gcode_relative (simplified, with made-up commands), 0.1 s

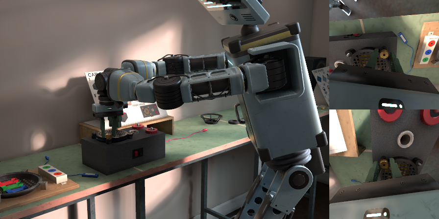R 614 -64 153, -1 1 -100, -89 46 2, 32. L 612 86 154, 0 1 -100, 88 48 0, 32. Base. Camera 304 1543 576, 6 -97 -22, -100 -6 0

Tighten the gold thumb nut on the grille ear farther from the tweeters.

T1 G91 G1 X0.0 Y-0.2 Z-0.3 A0.0 B0.3 C-7.4 S0.0
T2 G91 G1 X0.0 Y0.0 Z0.0 A0.0 B0.0 C-7.4 S1.4
